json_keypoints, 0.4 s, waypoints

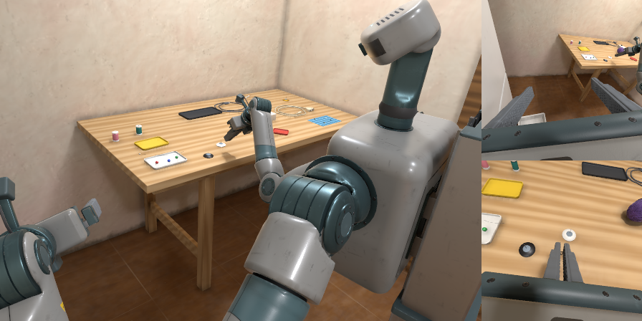R 804 -393 72, 68 -14 -72, -19 -98 0, 7. L 428 482 265, 77 -49 -42, -38 -87 33, 128. Base. Camera -129 680 657, 56 -70 -44, -76 -65 7
{"right": {"points": [722.0, -377.0, 158.3, 806.5, -380.2, 72.1, 801.4, -406.6, 72.2]}, "left": {"points": [335.9, 540.9, 314.6, 400.1, 418.1, 288.6, 455.7, 546.5, 240.4]}, "base": [0.0, 0.0, 0.000]}

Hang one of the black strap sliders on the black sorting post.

{"right": {"points": [705.2, -280.6, 153.4, 789.6, -283.0, 66.9, 784.2, -310.6, 67.1]}, "left": {"points": [335.8, 540.2, 315.0, 399.9, 417.4, 288.9, 455.6, 545.9, 240.9]}, "base": [0.0, 0.1, 0.000]}
